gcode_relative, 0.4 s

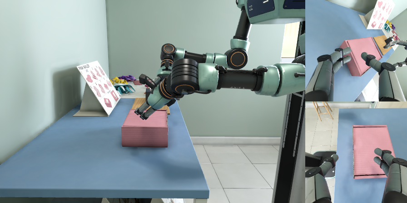R 455 -61 157, 4 67 -74, 100 1 7, 88, tips 0 -53 145, 12 52 147, -12 52 146. L 524 166 169, 49 -69 -53, -45 -72 52, 24, tips 0 21 145, 12 -20 147, -12 -20 146. Base. Camera 460 899 373, 5 -97 -24, -100 -5 0

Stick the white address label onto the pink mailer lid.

T1 G91 G1 X-0.1 Y0.7 Z0.1 A0.0 B0.0 C0.0 S88.0
T2 G91 G1 X-0.2 Y0.7 Z0.0 A0.0 B0.0 C0.0 S23.2
M100 (base) 0.0 -2.0 -2.0
